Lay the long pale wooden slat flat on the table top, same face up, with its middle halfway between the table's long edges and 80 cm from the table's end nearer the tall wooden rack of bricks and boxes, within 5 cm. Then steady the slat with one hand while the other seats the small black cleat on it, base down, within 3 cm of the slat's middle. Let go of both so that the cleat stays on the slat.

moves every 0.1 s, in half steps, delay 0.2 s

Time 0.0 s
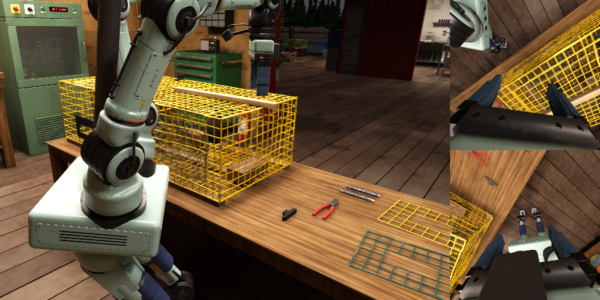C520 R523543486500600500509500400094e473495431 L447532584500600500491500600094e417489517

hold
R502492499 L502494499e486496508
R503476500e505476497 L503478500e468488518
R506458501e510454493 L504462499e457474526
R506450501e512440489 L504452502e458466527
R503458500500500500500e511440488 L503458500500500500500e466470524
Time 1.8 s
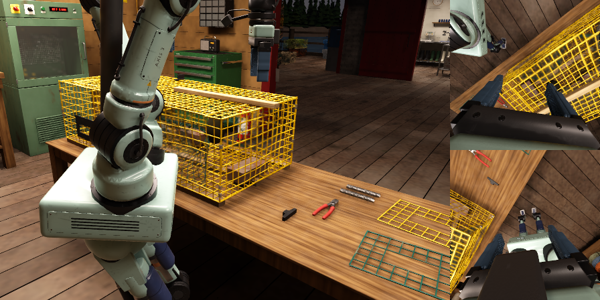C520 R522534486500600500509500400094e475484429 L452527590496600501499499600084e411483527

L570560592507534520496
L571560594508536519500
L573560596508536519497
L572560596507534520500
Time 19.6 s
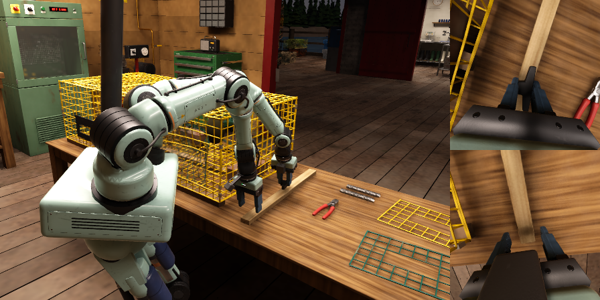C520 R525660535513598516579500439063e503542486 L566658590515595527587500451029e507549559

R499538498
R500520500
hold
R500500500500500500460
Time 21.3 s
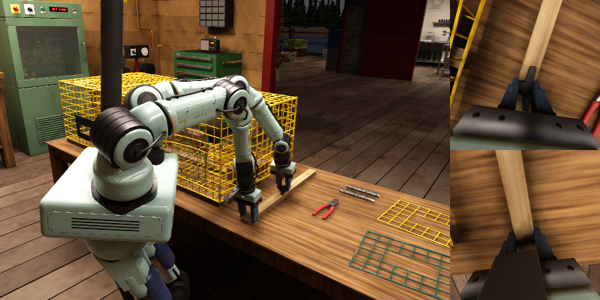C520 R525669534512598517580500440040e503548488 L565664589515595527587500451029e508553558

hold
hold
R500500500500500500522
hold
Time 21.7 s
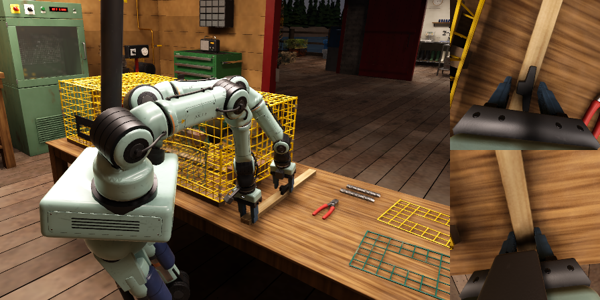C520 R525669534512598517580500440040e503548487 L565664589515595527587500451055e508554558

hold
hold
R499496498 L500496500
R494478487 L498480497
R488452476 L497458495
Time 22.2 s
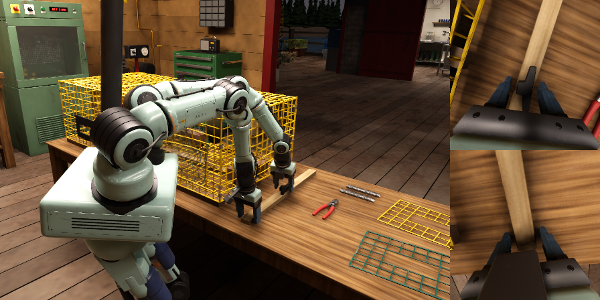C520 R525669534512598517580500440062e503548487 L565664589515595527587500451055e508554558

R481422462 L494430492
R474406452 L491412491
R475412454 L490402490
R479432463 L490404490
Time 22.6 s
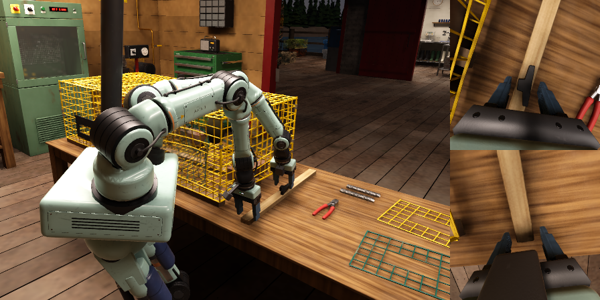C520 R523661530513598517580500440062e500535486 L565656588516595527587500451055e506544558

R489462478 L491420491e482432488
L494440492e486450490
R499496498 L497466495
hold
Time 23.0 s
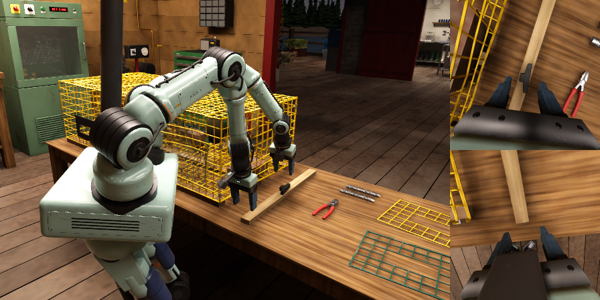C520 R520649524513598517580500440062e498525483 L563641586516595527587499451055e503531556

hold
hold
hold
hold
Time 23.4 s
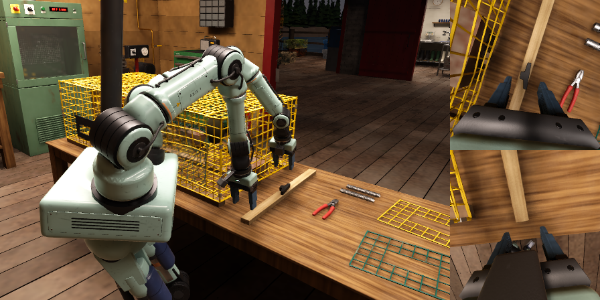C520 R519649524512598517580500440062e498525483 L563638586515595527587500451055e502530556

hold
hold
hold
hold
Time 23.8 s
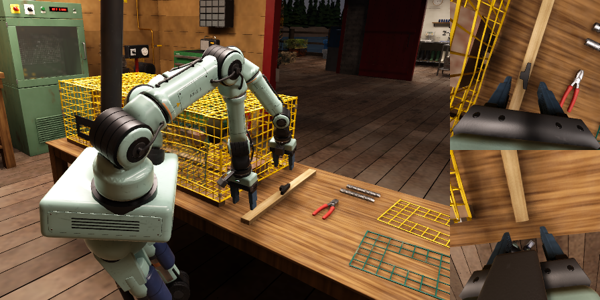C520 R519649524512598517580500440062e498525483 L563638586515595527587500451055e502530556

hold
hold
hold
hold
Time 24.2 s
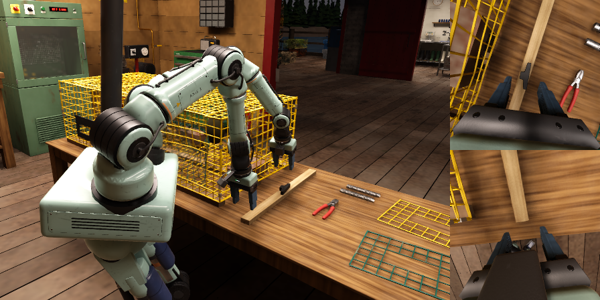C520 R519649524512598517580500440062e498525483 L563638586515595527587500451055e502530556

done
